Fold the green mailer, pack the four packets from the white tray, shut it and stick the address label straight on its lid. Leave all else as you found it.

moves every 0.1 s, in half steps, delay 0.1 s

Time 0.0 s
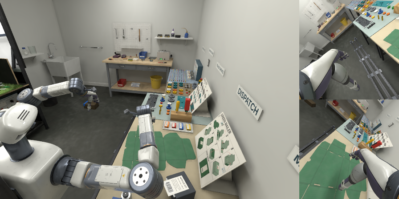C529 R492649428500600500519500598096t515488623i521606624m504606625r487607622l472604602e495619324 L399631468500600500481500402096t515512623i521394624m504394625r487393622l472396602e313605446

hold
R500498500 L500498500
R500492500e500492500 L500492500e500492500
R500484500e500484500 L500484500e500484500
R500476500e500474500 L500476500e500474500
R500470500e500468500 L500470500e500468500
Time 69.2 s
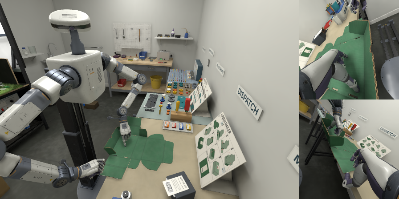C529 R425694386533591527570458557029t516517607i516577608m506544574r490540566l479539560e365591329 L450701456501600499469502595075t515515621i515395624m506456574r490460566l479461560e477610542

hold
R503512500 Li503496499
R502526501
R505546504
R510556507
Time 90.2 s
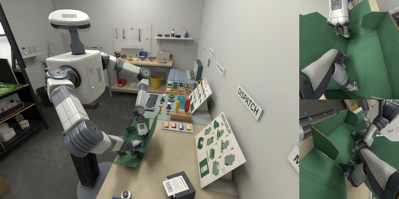C529 R478693416537593493518501598000t517536605i520550607m506546561r490544555l478542551e443588341 L483699453500600500469500595070t515512623i515398625m506456574r490460566l479461560e487597538

L498460503
L494428505
L489406512e516430529
L484404528494494501500e501436556
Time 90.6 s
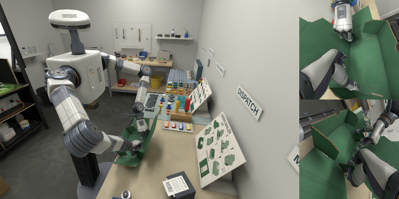C529 R478693416537593493518501598000t517536605i520550607m506546561r490544555l478542551e443588341 L481689454500600500469500595070t515512623i515398625m506456574r490460566l479461560e488592540

L484422551489488504500e475460589
L484452578480480507500e437494627
L484472601474476508500
L483486612471472508500
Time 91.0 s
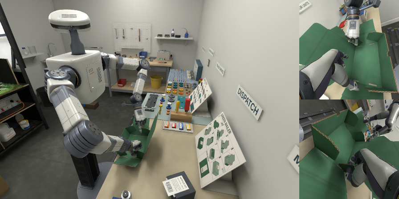C529 R478693415537593493518500598000t517536605i520550607m506546561r490544555l478542551e443588341 L478675464498600490460508591070t515512623i515398625m506456574r490460566l479461560e483583556

L483488612471472508500
L485492594477476508500
L489494572482482507500
L492496557484484505500
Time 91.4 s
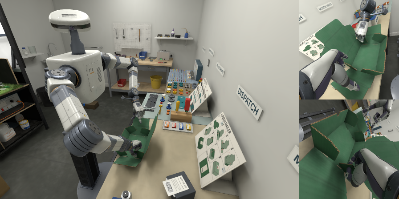C529 R478693416537593492518501598000t517536605i520550607m506546561r490544555l478542551e443588341 L474671485497596471443522579070t515512623i515398625m506456574r490460566l479461560e453586586

L495496554486486505500
L495498544489490504500
L498498529493494502500
L498500519494494501500
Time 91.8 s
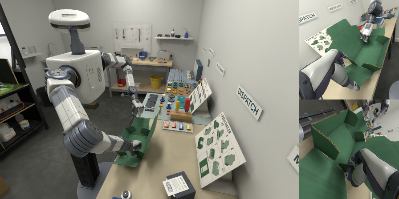C529 R478693416537593493518501598000t517536605i520550607m506546561r490544555l478542551e443588341 L472670493497593464437526573070t515512623i515398625m506456574r490460566l479461560e441585592

L500500513494494501500
L499500514495496504500
L500498517496496502500e471500508
L499498512493496502500e464508508
